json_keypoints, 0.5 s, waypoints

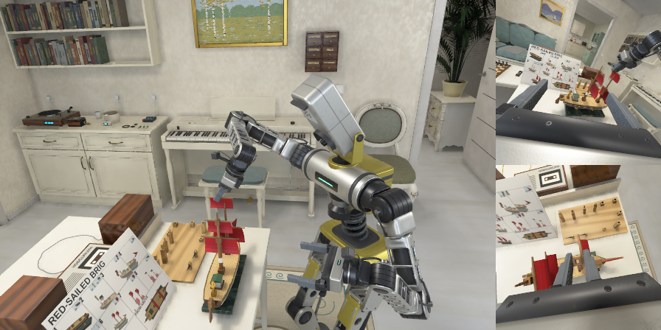R 423 -219 1104, 40 -35 -85, -60 -80 4, 20. L 374 218 1103, 62 -78 -7, -77 -62 13, 110. Base. Camera 808 814 1725, -40 -81 -42, -89 46 -4
{"right": {"points": [375.5, -177.4, 1206.0, 435.4, -203.1, 1103.3, 411.4, -235.0, 1105.1]}, "left": {"points": [300.5, 312.2, 1110.9, 324.1, 177.8, 1111.1, 424.7, 258.3, 1094.0]}, "base": [0.0, 0.0, 0.000]}

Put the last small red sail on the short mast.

{"right": {"points": [359.7, -168.8, 1201.6, 416.6, -199.2, 1099.9, 404.6, -215.2, 1099.9]}, "base": [-0.2, 0.0, 0.000]}
